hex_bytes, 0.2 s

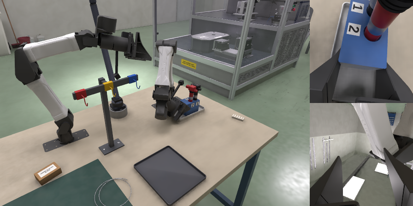R -39 285 855, 93 24 27, -34 31 89, 75. L 161 591 970, 59 70 41, 58 -1 -81, 60. Camera 1493, 0 51 86, 100 1 0

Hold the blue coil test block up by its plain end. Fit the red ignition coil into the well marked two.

8008008008008008000008097EC82680F83D82555E
